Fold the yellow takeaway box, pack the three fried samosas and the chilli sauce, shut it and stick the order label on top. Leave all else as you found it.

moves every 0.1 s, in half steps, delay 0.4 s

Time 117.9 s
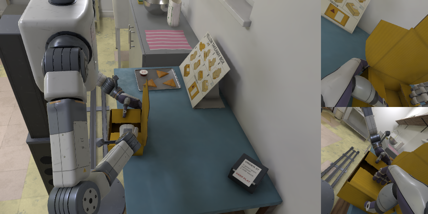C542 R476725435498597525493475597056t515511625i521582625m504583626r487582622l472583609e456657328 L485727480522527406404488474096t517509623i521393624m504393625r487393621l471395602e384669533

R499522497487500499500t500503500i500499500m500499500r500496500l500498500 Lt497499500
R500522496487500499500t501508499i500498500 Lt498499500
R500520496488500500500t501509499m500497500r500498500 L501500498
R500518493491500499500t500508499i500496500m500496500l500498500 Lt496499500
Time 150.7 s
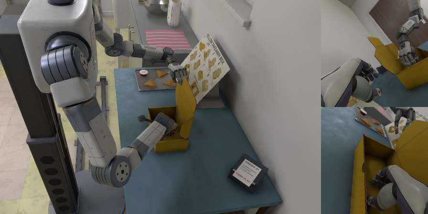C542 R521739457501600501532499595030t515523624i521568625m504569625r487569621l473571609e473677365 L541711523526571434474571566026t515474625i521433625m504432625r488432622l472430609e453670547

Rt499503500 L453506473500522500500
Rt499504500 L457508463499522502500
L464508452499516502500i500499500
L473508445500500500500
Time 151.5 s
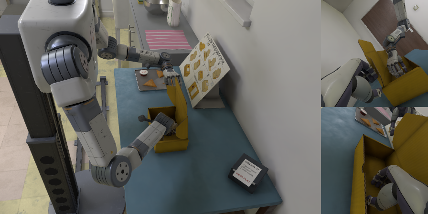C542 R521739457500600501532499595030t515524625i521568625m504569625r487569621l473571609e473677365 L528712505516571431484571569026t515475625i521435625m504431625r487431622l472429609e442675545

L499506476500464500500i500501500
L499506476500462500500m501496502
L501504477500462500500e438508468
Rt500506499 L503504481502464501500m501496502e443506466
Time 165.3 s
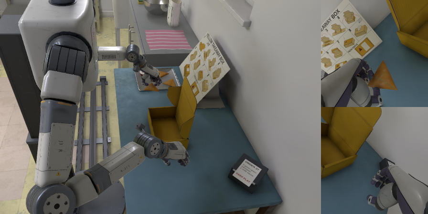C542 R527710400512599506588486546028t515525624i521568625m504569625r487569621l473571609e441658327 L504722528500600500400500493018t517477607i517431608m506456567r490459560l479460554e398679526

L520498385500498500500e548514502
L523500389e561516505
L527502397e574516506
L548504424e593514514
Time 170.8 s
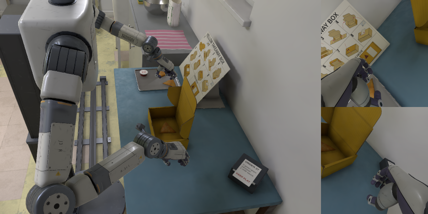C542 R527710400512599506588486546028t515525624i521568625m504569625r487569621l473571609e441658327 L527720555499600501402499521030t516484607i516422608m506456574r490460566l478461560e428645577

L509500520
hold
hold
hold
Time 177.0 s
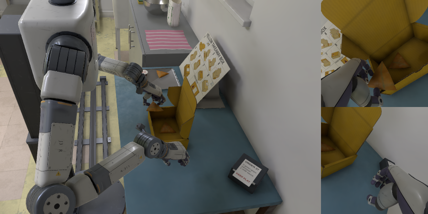C542 R527710400512599506588486546028t515525624i521568625m504569625r487569621l473571609e441658327 L509720485499600500401499484020t517478606i517429608m506456567r490458560l478459554e418682530

L547564501e533500493
L519582503e509500494
L502576501m500501501r500500501e494502494
L497554501m500501502l501500501e495502497
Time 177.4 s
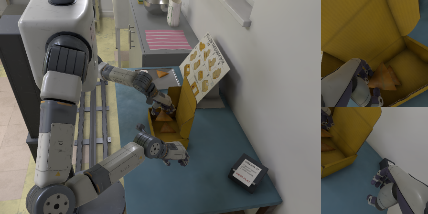C542 R527710400512599506588486546028t515525624i521568625m504569625r487569621l473571609e441658327 L522724476499600500401499485020t517478606i517429608m506455566r490458558l478459553e430685521

L499528502
L500510500r500500501
hold
Lm500500499r500500499l500500499
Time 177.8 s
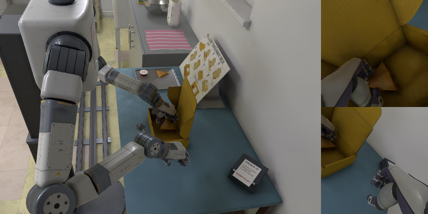C542 R526710400512599507588486546028t515525624i521568625m504569625r487569621l473571609e441658327 L525739477499600500401499485020t517478606i517429608m506456566r490459559l478459553e432686520

hold
Lr500499499
Lm500499499
L502498501
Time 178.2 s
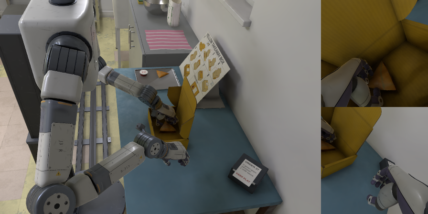C542 R527710400512599507588486546028t515525624i521568625m504569625r487569621l473571609e441658327 L525740477499600500401499485020t517478606i517429608m506456567r490459560l478459554e431686519

hold
hold
hold
Lt500498499i500502499
Lt500500499i500501500
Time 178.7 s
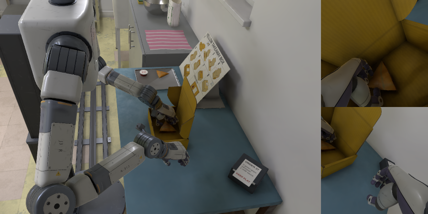C542 R527710400512599507588486546028t515525624i521568625m504569625r487569621l473571609e441658327 L525740477499600500401499485020t517478606i517429608m506455566r490458559l478459553e431686519

Lt500502500i500498500
Lt498505501i500496500
Lt498507501i499493499m500501502r500500502l500500501
Lt499505501m500501505r500501504l500501504
Lt500502500m500500506r500501504
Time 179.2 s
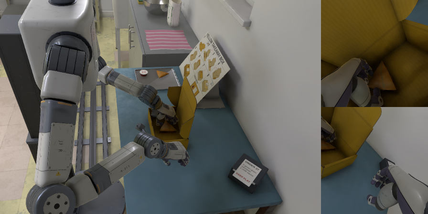C542 R527710400512599507588486546028t515525624i521568625m504569625r487569621l473571609e441658327 L525740477499600500401499485020t517478606i517429608m506455565r490458559l478459553e431686519

Li500499500m500500506r500501504l501501504
Lr500501503
Lr500501503
Lm500500501l500500501
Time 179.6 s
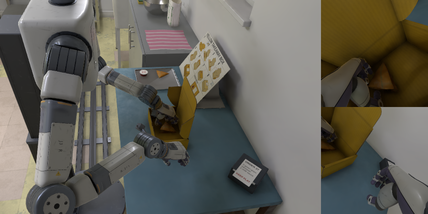C542 R527710400512599507588486546028t515525624i521568625m504569625r487569621l473571609e441658327 L525740477499600500401499485030t516484607i516422607m506456570r490459562l478460556e431686519

Ll500500501
hold
L500496500
L500468500
L497438501
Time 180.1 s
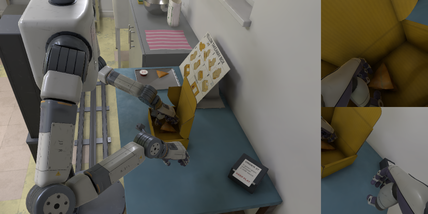C542 R527710400512599507588486546028t515525624i521568625m504569625r487569621l473571609e441658327 L525740477500600500401499485030t516484607i516422607m506456574r490460566l478461559e431686519

L486420500
L467420500
L441442508e460496522
L423466517e441490534
L431484546e438482553
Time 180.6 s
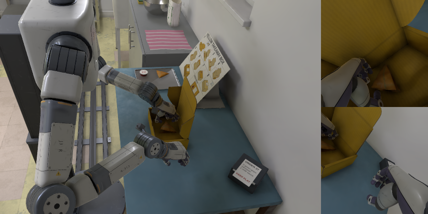C542 R527710400512599507588486546028t515525624i521568625m504569625r487569621l473571609e441658327 L525731477500600499401500485030t516484607i516422607m506456574r490460566l478461559e431685520

L452492576e446472570
L470500600e457462584
L480502610e461454589
L484500615500496500500e464450586
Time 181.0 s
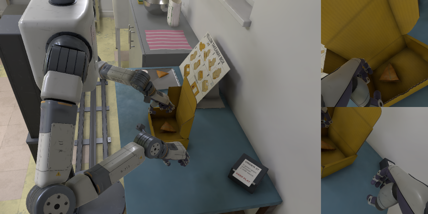C542 R527710400512599507588486546028t515525624i521568625m504569625r487569621l473571609e441658327 L512720479500600499401500485030t516484607i516422607m506456574r490460566l478461559e420683528

L490500614500494500500e471448576
L499500613500488500500e478452564
L509500612500482500500e487458551
L515500611502478501500e493464541
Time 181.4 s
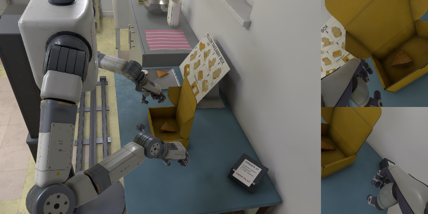C542 R527710400512599507588486546028t515525624i521568625m504569625r487569621l473571609e441658327 L506720500500600499401500484030t516484607i516422607m506456574r490460566l478461559e411674545

L517500615502478501500
L518500613500478500500
L518502613500478500500
L518500613501478498500
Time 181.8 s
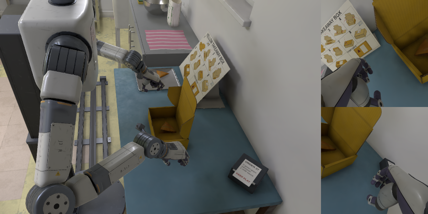C542 R527710400512599507588486546028t515525624i521568625m504569625r487569621l473571609e441658327 L506720524500600499403500475030t516484607i516422607m506456574r490460566l478461559e408665557

L517500615503476499500
L517500615502476501500
L518500613500478500500
L518500613500478500500e522484521
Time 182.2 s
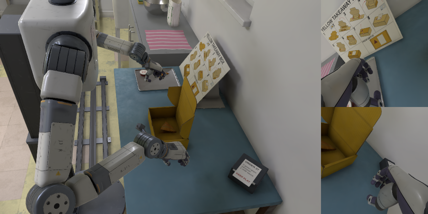C542 R527710400512599507588486546028t515525624i521568625m504569625r487569621l473571609e441657327 L510720548499600499409499460030t516484607i516422607m506456574r490460566l478461559e409659563

L517500615501478498500e526486519
L517498615503478499500e531490515
L516500605502478501500e533494511
L511500566500486500500e523498505
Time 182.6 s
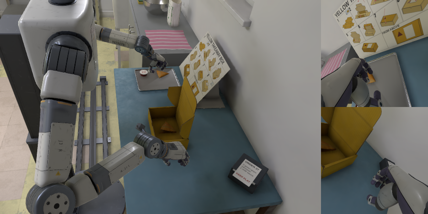C542 R527710400512599507588486546028t515525624i521568625m504569625r487569621l473571609e441658327 L514720572499600499416499445030t516484607i516422607m506456574r490460566l478461559e412656567

L504500524
hold
hold
hold
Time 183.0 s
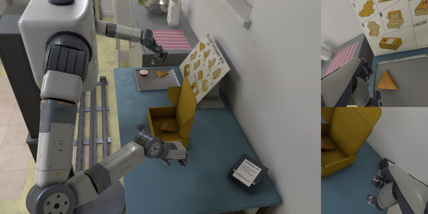C542 R527710400512599507588486546028t515525624i521568625m504569625r487569621l473571609e441658327 L518720594500600499426499433030t516484607i516422607m506456574r490460566l478461559e418655570

hold
L500546504
L498590506500502500500
L500604504500504500500
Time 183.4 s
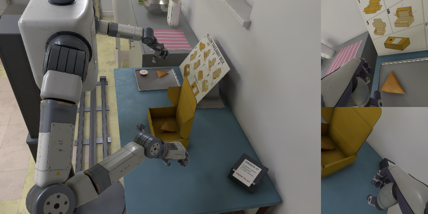C542 R527710400512599507588486546028t515525624i521568625m504569625r487569621l473571609e441657327 L518720595500600499426499432030t516484607i516422607m506456574r490460566l478461559e418655569

L500586504
L499562502
L500540500
L500518500
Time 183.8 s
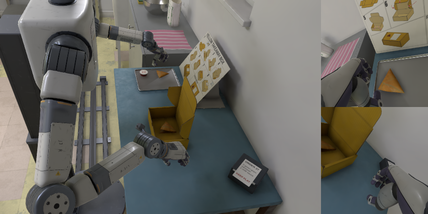C542 R527710400512599507588486546028t515525624i521568625m504569625r487569621l473571609e441658327 L517731596500600499426499433030t516484607i516422607m506456574r490460566l478461559e422660565

hold
hold
hold
L500504500t501495499i500505500
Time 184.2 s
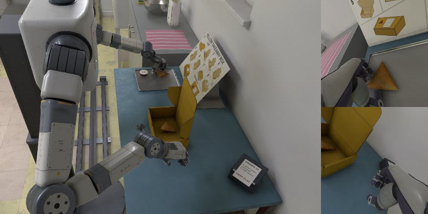C542 R527710400512599507588486546028t515525624i521568625m504569625r487569621l473571609e441657327 L518743596500600499425499434030t516484607i516422607m506456574r490460566l478461559e424664562

hold
hold
Lt500497500i500504501
L498502499i500504501
Li500504501
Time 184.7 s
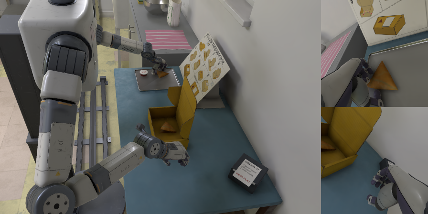C542 R527710400512599507588486546028t515525624i521568625m504569625r487569621l473571609e441657327 L518743596500600499425500434025t516481606i516425607m506456574r490460566l478461559e425664561

Lt501498500i501505500
Lt501500500i500501500
Lt500497499i500503499m500500499r500500499l501500499
Lm500500497r500500497l501500498
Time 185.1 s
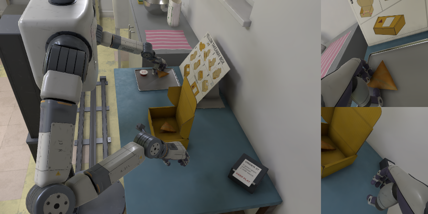C542 R527710400512599507588486546028t515525624i521568625m504569625r487569621l473571609e441657327 L518743596500600500425500434020t516478606i517429608m506456574r490460566l478461559e424664561

L500504500t500496499i501504499
Lm500500497r500500497l500500497
Lm500500497
Lr500499498l500499498
hold
L500500500
hold
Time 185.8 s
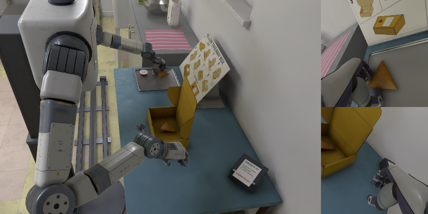C542 R526710400512599507588486546028t515525624i521568625m504569625r487569621l473571609e441657327 L518743596500600500425500434018t517477606i517430607m506456570r490460562l479461556e424664561

L500498500
L500490500r500500499
L500478500t500497500i500505499m500500499
L502460501m500500498r500499498l500500499
L499444497t500497499l500500498
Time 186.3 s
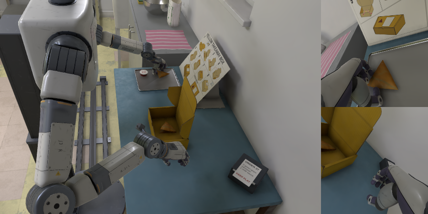C542 R527710400512599507588486546028t515525624i521568625m504569625r487569621l473571609e441657327 L517743596500600499425499434018t517476606i517430607m506456569r490459561l479460555e424664562

L497434482500504500500m500500498r500499498
L494430461500508500500
L490450430500514500500t500496499l500499499
L486474406500518500500i501505498m500499498r500499499
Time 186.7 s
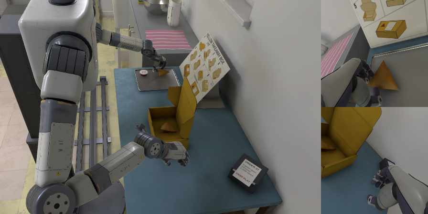C542 R527710400512599507588486546028t515525624i521568625m504569625r487569621l473571609e441657327 L517736596500600500425500434017t517476607i517432608m506456567r490458560l478460554e422661564

L483490392499520502500t501495498r500499498l500499499
L483492388499520502500t501494498i501506498m500499498l500499499
L483494388500522500500t501493497i501507497e477506488
L482494387500522500500t500494498i501506498r499500499l500500499e481508488
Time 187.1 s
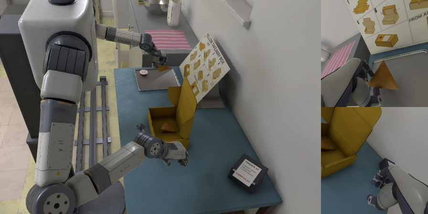C542 R527710400512599507588486546028t515525624i521568625m504569625r487569621l473571609e441657327 L515725583500600500419500441017t517476607i517431608m506456565r490458558l478459553e414658566

L483492385500522500500t500493497i501507497m500500499
L483492385499522502500t500494498i501506498
L483492388499522502500t500495498
L484494386500522500500t500496498i501505498
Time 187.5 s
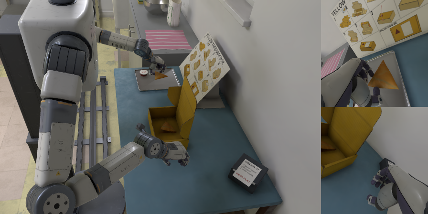C542 R527710400512599507588486546028t515525624i521568625m504569625r487569621l473571609e441658327 L512723560500600501411500454017t517476607i517431608m506455564r490457557l478458552e409660563

L483494385498520499500t500497499i501504499
L483492388498520499500m500500501
L486492387499520502500r500500501l501500501e510528466
L492492386499518502500m500500502e518534457
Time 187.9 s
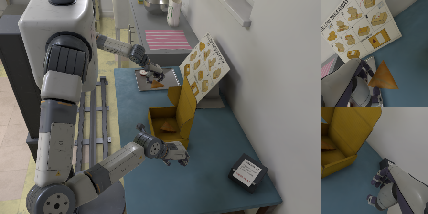C542 R527710400512599507588486546028t515525624i521568625m504569625r487569621l473571609e441658327 L508722535500600501405500468017t517476607i517431608m506455563r489457556l478458551e407665557

L502496388500512500500i500504498e523544441
L509498388500506500500e530550427
L516500385
L522500391
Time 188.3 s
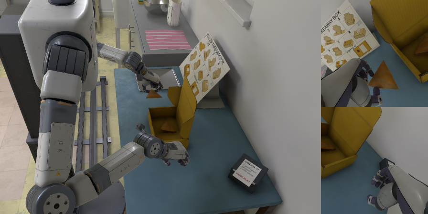C542 R527710400512599506588486546028t515525624i521568625m504569625r487569621l473571609e441657327 L505720512500600500402500482017t517476607i517431608m506455564r490457557l478458552e409671549

L533500403l500501501
L546504423
L564512458
L577522487
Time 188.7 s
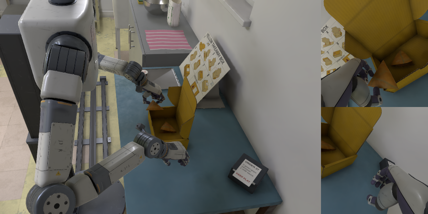C542 R527710400512599506588486546028t515525624i521568625m504569625r487569621l473571609e441658327 L508720488500600501401500484017t517476607i517431608m506455565r490457557l478458552e416681532

L560548502l501500500e545500493
L533572504t500496498i501505498m500500499l501499499e520500498
L511572502t500495498i501506498r500500499
L502552501t500494498i501507497m500500498l500499499
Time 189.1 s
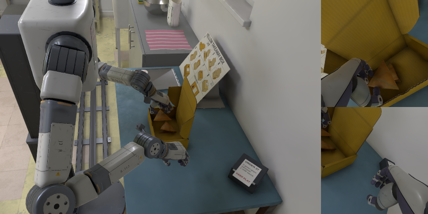C542 R527710400512599506588486546028t515525624i521568625m504569625r487569621l473571609e441658327 L520722478499600501401500484017t517476607i517431608m506455565r490457557l478459553e428685520

L499526502t500493498i501508497l500500499
Lt500494498i501507497r500499499
Lt500497498i501504498
Lt500497499i501503499m500500501
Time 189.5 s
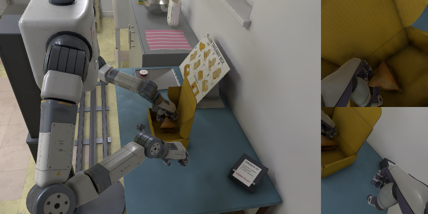C542 R527710400512599507588486546028t515525624i521568625m504569625r487569621l473571609e441658327 L525735478499600501401499484017t517476607i517431608m506455564r490457557l478458552e431685520

Lr500501501l501500501
Lt500499499i500502499r500500501l500500501
Lt500499500i500501500m500500499r500499500l499500500
Lt500502500i500498500m500500499r500499499l500500499
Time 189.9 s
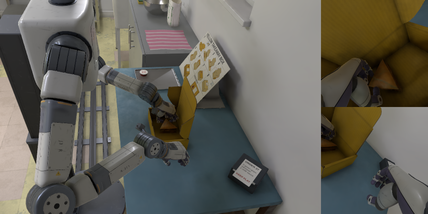C542 R527710400512599507588486546028t515525624i521568625m504569625r487569621l473571609e441658327 L525737478500600500401500484017t517475606i517431608m506455563r490457556l478458551e431686520

Lt499504500i499496500r500500499
Lt499508501i499491500m500501502r500501501l501500501
Lm500501505r500500503l500500503
Lm500502507r500501504l500501503
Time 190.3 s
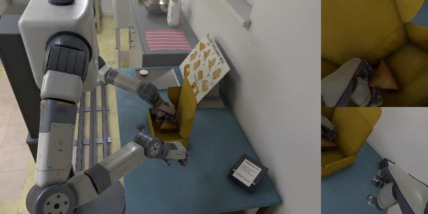C542 R527710400512599507588486546028t515525624i521568625m504569625r487569621l473571609e441658327 L525737478500600500401500484017t517476607i517431608m506455563r490456557l477458551e430686520

Lt500502500m500501507r500504505l501502505
Lm500500506r500502506l501501503
Ll500500503
Lm500499503r500499503l500500502
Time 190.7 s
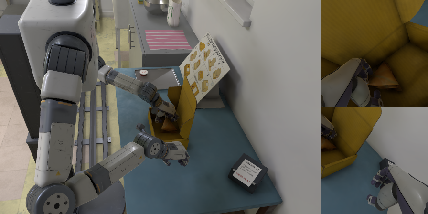C542 R527710400512599507588486546028t515525624i521568625m504569625r487569621l473571609e441658327 L525737478500600500401500484029t516483608i516422608m506456567r490457559l478459553e430686520

Lr500500502
Lm500500501
Ll501500501
hold
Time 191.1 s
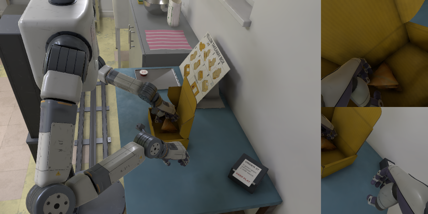C542 R527710400512599507588486546028t515525624i521568625m504569625r487569621l473571609e441658327 L525737478500600500401500484030t516484607i516422608m506456574r490459565l478460558e430686520

L500498500
L500474500l500501501
L498444499
L479430496
L455432496
L432452507e452494524
L426472524e439486540
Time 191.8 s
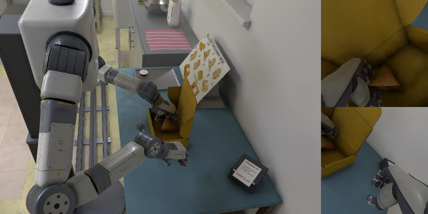C542 R527710400512599507588486546028t515525624i521568625m504569625r487569621l473571609e441658327 L525731478500600500401500484030t516484607i516422608m506456574r490460566l479461560e431685520

L437488555e439478559
L460496586e450470575
L475500607e456460588
L481500613e461452591
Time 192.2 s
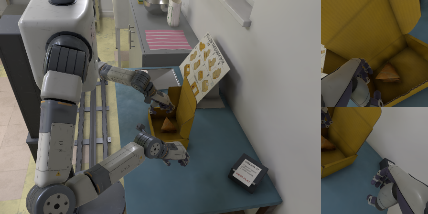C542 R527710400512599507588486546028t515525624i521568625m504569625r487569621l473571609e441657327 L513720480500600500401500484030t516484607i516422608m506456574r490460566l478461560e421684525

L481500613
L481500613500498500500
L482498614500494500500
L482496614500494500500
